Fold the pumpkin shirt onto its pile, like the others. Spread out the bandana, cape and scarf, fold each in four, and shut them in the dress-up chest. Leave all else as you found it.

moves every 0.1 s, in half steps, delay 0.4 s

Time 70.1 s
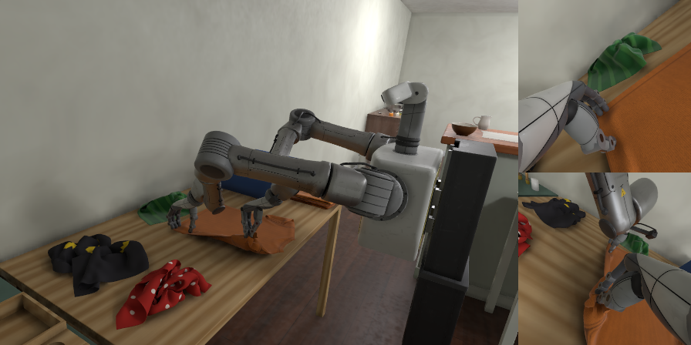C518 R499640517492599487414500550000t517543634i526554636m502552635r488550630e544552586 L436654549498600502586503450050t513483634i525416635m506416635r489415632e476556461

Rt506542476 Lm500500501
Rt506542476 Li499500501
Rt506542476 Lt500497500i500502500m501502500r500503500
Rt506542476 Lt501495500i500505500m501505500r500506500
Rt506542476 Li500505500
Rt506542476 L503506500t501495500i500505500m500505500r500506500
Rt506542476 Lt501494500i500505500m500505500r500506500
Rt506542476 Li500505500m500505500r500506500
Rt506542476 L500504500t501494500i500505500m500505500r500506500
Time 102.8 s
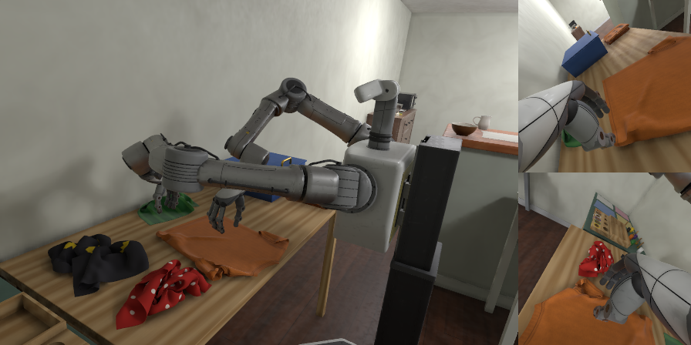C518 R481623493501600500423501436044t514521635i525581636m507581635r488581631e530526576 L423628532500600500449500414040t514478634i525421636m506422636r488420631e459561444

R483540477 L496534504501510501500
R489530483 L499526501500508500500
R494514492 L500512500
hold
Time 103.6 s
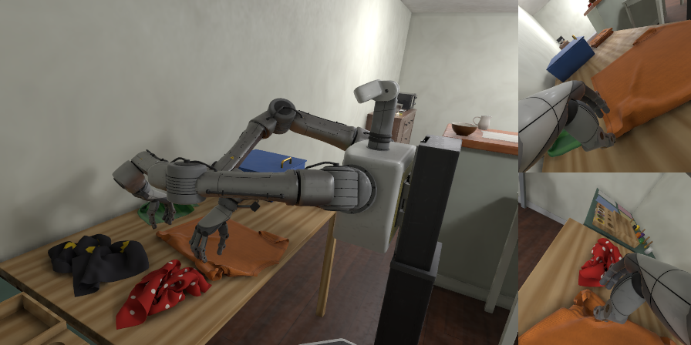C518 R471640480500600500423500436044t514521635i525581636m507581635r488581631e521542562 L419644533502600502435503424040t514478634i525421636m506422636r488420631e458573456

R501498501 L501498501
hold
hold
hold
R503502500 L504502499t501497500i500504500m500504500r500504500
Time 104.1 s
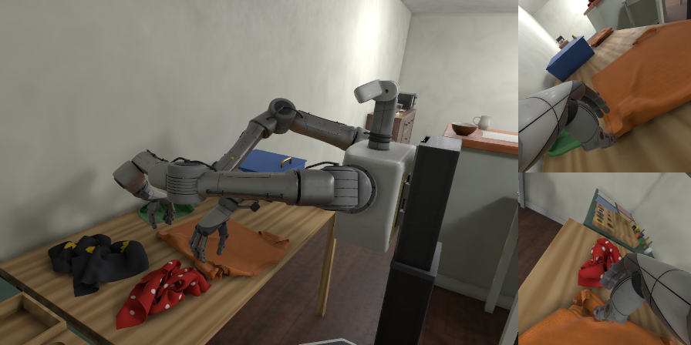C518 R471640480500600500423500436044t514521635i525581636m507581635r488581631e521542562 L419643534502600502435503424040t514478634i525421636m506422636r488420631e458573456

R504508501e497508497 L506506500t500496499i500503499m500502499
R506516500 L506512500t501485497i499508498m500505498r500504500
R506518500 L508516500501500501500t500498500i500501500m500501500
R506522500 L510520501t500496500i500502500m500502500
R506524500 L510520501t500489497i499507499m500504499
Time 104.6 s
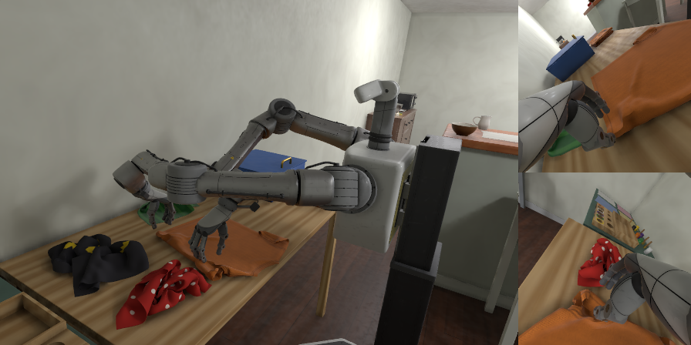C518 R471640480500600500423500436044t514521635i525581636m507581635r488581631e521543562 L419644534502600502435503424038t514477634i525422636m506422636r488421631e458573456

R507522499 L510520501t499503501i500499501m500500501
R506520500e494528506 L510518501m500498501
R506516500e493536513 L508514500
R504512501e493534510 L507510501
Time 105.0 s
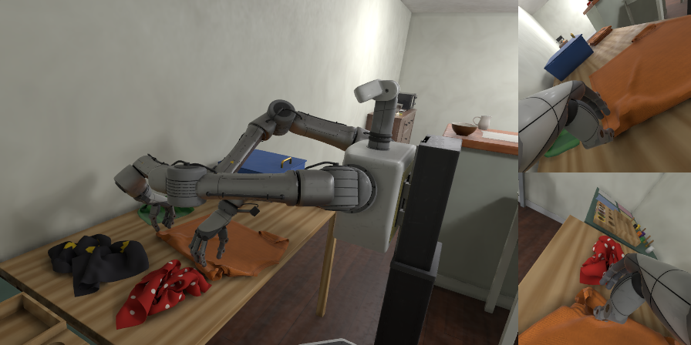C518 R471644480500600500423500436044t514521635i525581636m507581635r488581631e521544560 L420647534502600502435503424028t515470633i525427635m506426635r488425631e458575456

R503504500
hold
hold
hold
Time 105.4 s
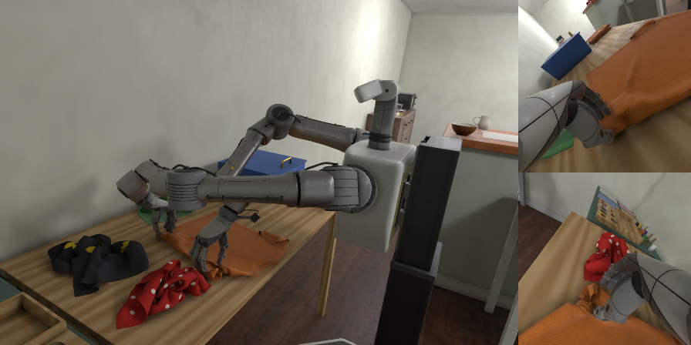C518 R472649480500600500423500436044t514521635i525581636m507581635r488581631e520548561 L421652534502600502435503424030t515472634i525426636m506426636r488425631e458577455

L503498500
hold
L503500500
L503504500
L503504500
L504504501
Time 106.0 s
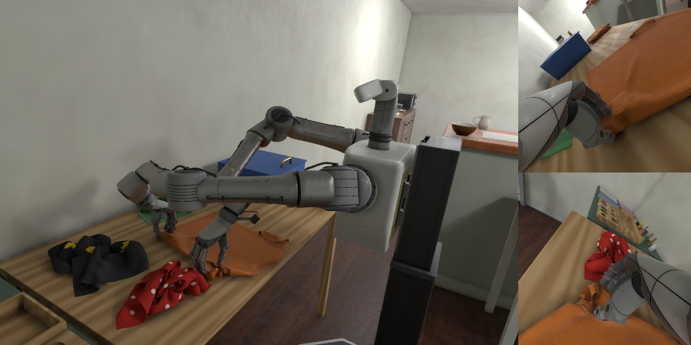C518 R472649480500600500423500436044t514521635i525581636m507581635r488581631e520549561 L421653534502600502435503424031t515473634i525426636m506425636r488425631e458578455

hold
L503502500
L503502500
hold
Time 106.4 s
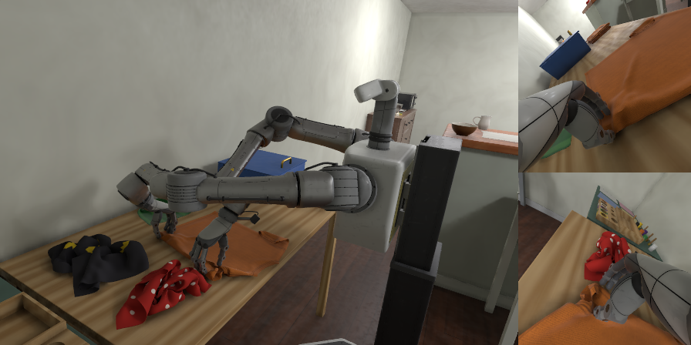C518 R472649480500600500423500436044t514521635i525581636m507581635r488581631e520549561 L421654534502600502435503424031t515473634i525426636m506425635r488425631e458578456

R503500500 L503504500
Li500499500
Li500499499
hold
Lt500501500
hold
L504504501t500498500m500502500r500502500
L506504503t501495500i500503501m500505500r500505500
L507504504r500505500
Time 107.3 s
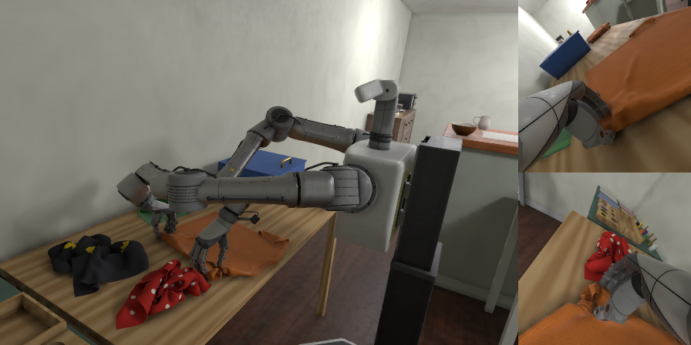C518 R472649479500600500423500436044t514521635i525581636m507581635r488581631e520550561 L421654534501600502435503424031t515473634i525425635m506425635r488425631e458579456

L509504506500500500500t501494500i500503501m500505500r500505500
L509504506t501495500i500505500m500505500r500505500
L509504506t501495500i500505500m500505500r500505500
L509504506t501494500i500506500m500505500r500505500
L507504504t501494500i500506500m500505500r500505500
L507504504t501494500i500506500m500505500r500505500
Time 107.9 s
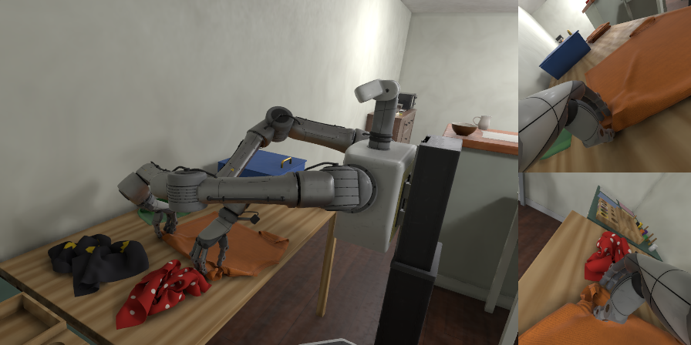C518 R472649479500600500423500436044t514521635i525581636m507581635r488581631e520550561 L422654535501600502435502424024t515470634i525429636m506430635r488431631e458578456

L509506506t501493500i500506500m500505500r500505500
L509504506t501493500i500506500m500505500r500506500
Lt501492499i500507500m500505500r500506500
Lt502490499i500507499m500506500r500506500
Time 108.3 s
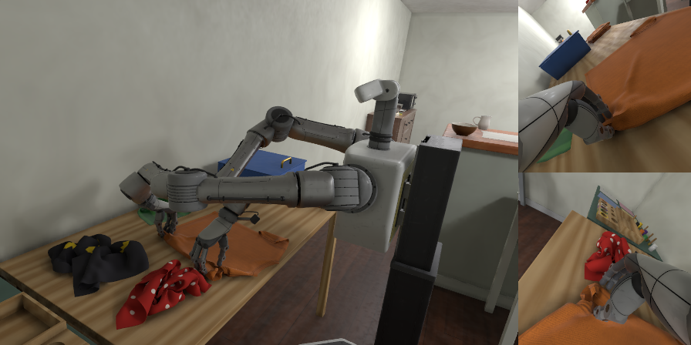C518 R472649480500600500423500436044t514521635i525581636m507581635r488581631e520550561 L422654536501600502435503424013t516465635i525435636m506436635r488437631e458578456

Lt502491499i500508498m500506499r500505500
L504504499t501495499i499504499m500504499
Lt503478492i497513495m500507496
Lt505462483i494521491m499512494
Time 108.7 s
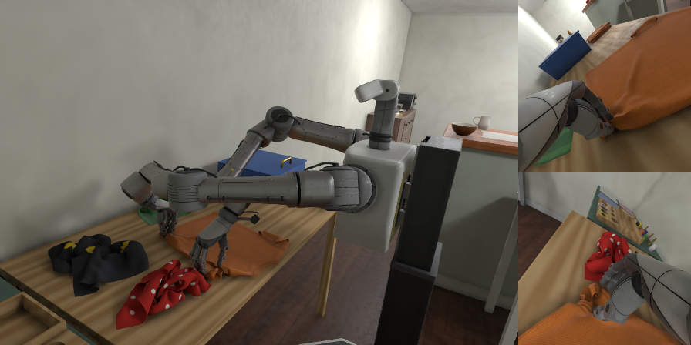C518 R472649479500600500423500436044t514521635i525581636m507581635r488581631e520550561 L423653537501600502435503424003t517461636i525441637m506442636r488444632e458578456

L503502500t507451473i492527486m499515492
Lt507451473
Lt507452473
Lt507453473m504512493
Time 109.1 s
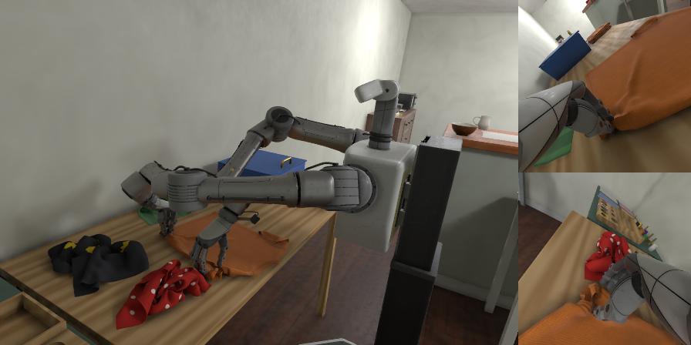C518 R472649480500600500423500436044t514521635i525581636m507581635r488581631e520550561 L423653537501600502435503424000t517460636i526444636m507443636r488449632e458578456

Lt507454474
Lt507454474
Rt501504500i500498500m500499500r500499500 Lt507454474
Rt501507500i500494500m500495500r500495500 Lt507454474
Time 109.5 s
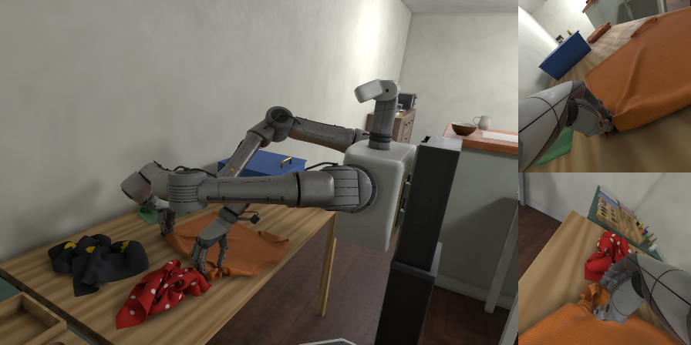C518 R472649479500600500423500436044t514521635i525581636m507581635r488581631e520550561 L423653537501600502435503424000t517457635i526444636m502446635r488451631e458578456

Rt501507500i500494500 Lt507454474m501513493
Rt501506500i500493500m500495500r500495500 Lt507454474
Rt501505500i500493500m500495500r500495500 Lt507454474
Rt501505500i500493500m500495500r500495500 Lt507454474m502512493
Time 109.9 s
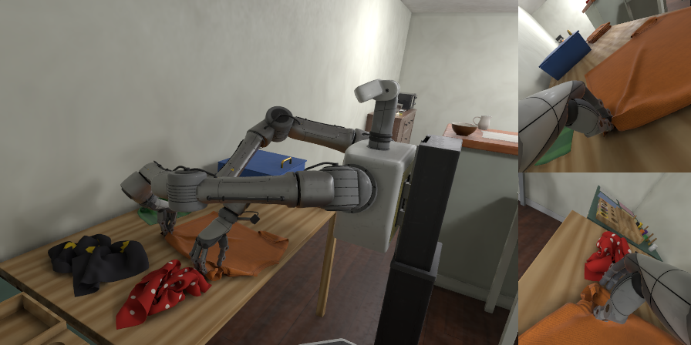C518 R472649479500600500423500436043t514522635i525581636m507581635r488581631e520549561 L423653537501600502435503424000t517457635i526444636m505446635r488449632e458578456

Rt501504500i500493500m500495500r500495500 Lt507454474
Rt501505500i500493500m500495500r500495500 Lt507454474
Rt501505500i500493500m500495500r500495500 Lt507454474
Rt501505500i500493500m500495500r500495500 Lt507454474
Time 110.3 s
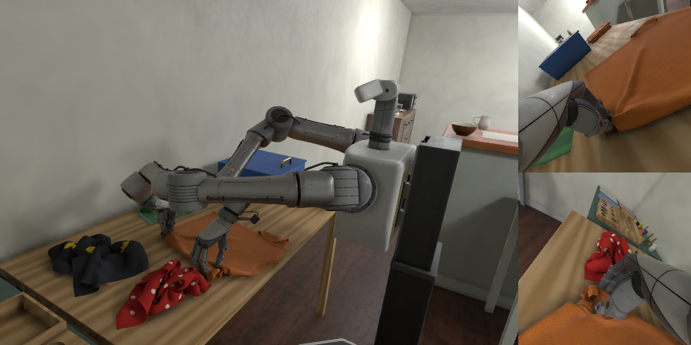C518 R472649480500600500423500436027t515530635i525572636m507574635r489575631e520549561 L423653537501600502435503424000t517457635i526444636m503446635r488449632e458578456

Rt501505500i500493500m500494500r500495500 Lt507454474
Rt501505500i500492499m500494500r500495500 Lt507454474
Rt501505500i500492499m500494500r500495500 Lt507454474
Rt501505500m500494500r500495500 Lt507454474
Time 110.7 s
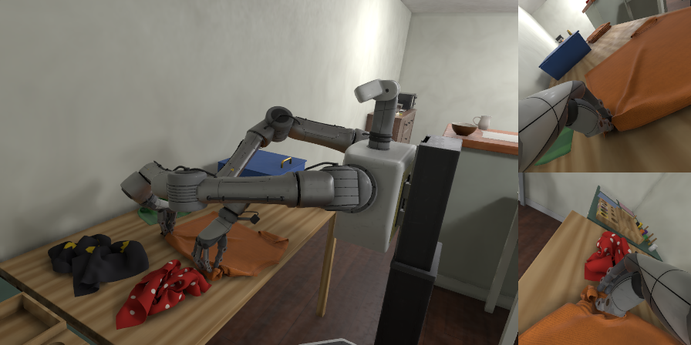C518 R472649480500600500423500436013t516536635i525563636m506568636r489568631e520550561 L423653537501600502435503424000t517457635i526444636m503446635r488449632e458578456

Rt501505500m500494500r500495500 Lt507454474
Rt501506499m500494499r500495500 Lt507454474
Rt501507499m500494499r500494500 Lt507454474
Rt502516494i497491497m500496498r500494500 Lt507454474
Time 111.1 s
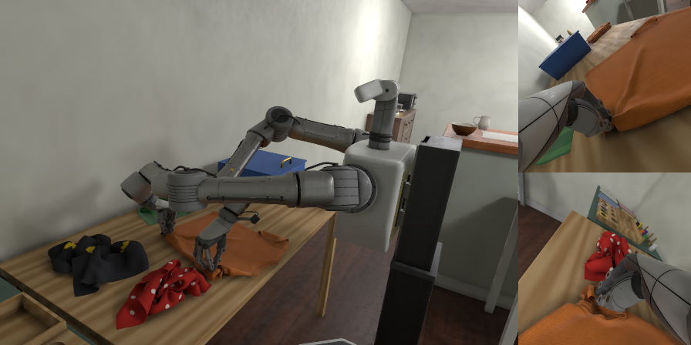C518 R472649479500600500423500436000t517542635i526554636m506561636r489562631e520550561 L423653537501600502435503424000t517457635i526444636m503446635r488449632e458578456

Rt504532485i494483492m499493495 Lt507454474
Rt506545474i492475487m499489493 Lt507454474
Rt506542475 Lt507454474
Rt505540476 Lt507454474
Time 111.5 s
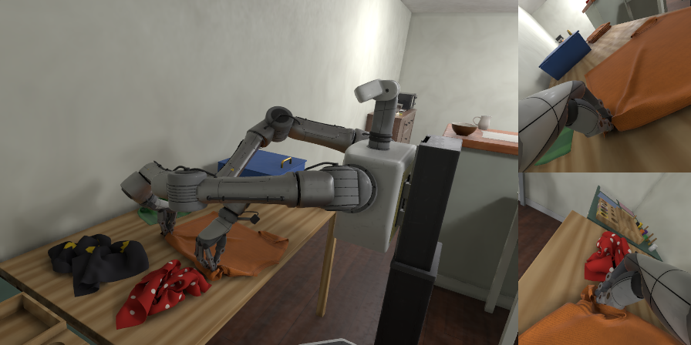C518 R472649480500600500423500436000t517544635i526553635m507554635r489555632e520550561 L423653537501600502435503424000t517457635i526444636m503446635r488449632e458578456

Rt505539476 Lt507454474
Rt505539476 Lt507454474
Rt505539476 Lt507454474
Rt505539476 Lt507454474
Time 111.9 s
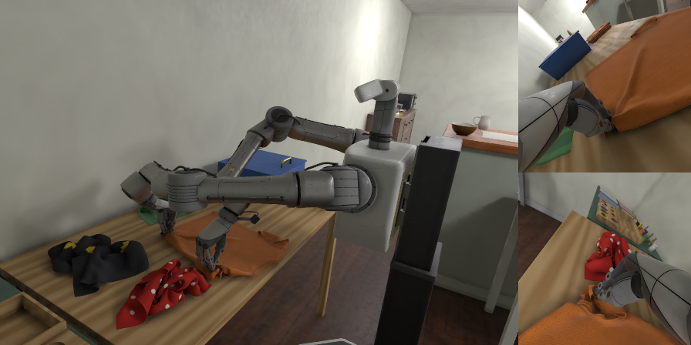C518 R472649480500600500423500436000t518550634i527554636m508551634r489551632e520550561 L423653537501600502435503424000t517457635i526444636m503446635r488449632e458578456

Rt505539476 Lt507454474
Rt505539476 Lt507454474
Rt505539476 Lt507454474
Rt505539476 Lt507454474
Rt505539476 Lt507454474
Rt505539476 Lt507454474
Rt505539476 Lt507454474
Rt505539476 Lt507454474
Rt505539476 Lt507454474
Rt505539476 Lt507454474
Rt505539476 Lt507454474
Rt505539476 Lt507454474
Rt505539476 Lt507454474
Rt505539476 Lt507454474
R503496500t503528484i495485493m498498497r500506501 Lt507454474
Rt498497498i499505499m499517502r500523502 Lt507454474
R501492499t495475501i499527501m500532503r500536502 Lt507454474
R500492497t495468502i498529500m500531503r500525500 Lt507454474
R500490497t495469501i500522500m499519500r500510498 Lt507454474
R501490496i498511499m499508499r500505498 Lt507454474
R503488497 Lt507454474
R503488497 Lt507454474
